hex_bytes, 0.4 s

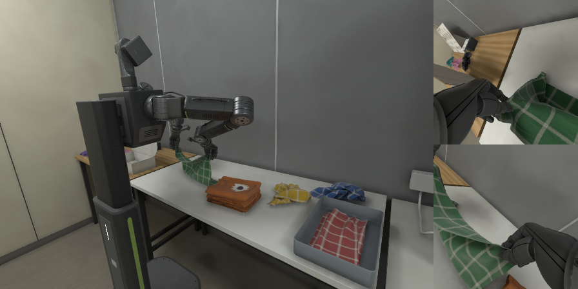R -68 374 1136, -8 99 14, 49 -8 87, 0, tips 14 39 104, 18 45 106, 4 39 106, -11 39 102, -23 40 92. L -295 372 1363, 0 94 -34, 40 -31 -86, 0, tips 14 -42 104, 17 -48 107, 3 -37 105, -11 -38 102, -23 -40 91. Base. Camera 547, -2 25 97, 100 6 0

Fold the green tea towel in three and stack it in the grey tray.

88A6CF93785E7FB7CEFFF8008008008008008008008008008008008008008008006A985D98383D7BB8A2FFF800800800800800800800800800800800800800800800800800800
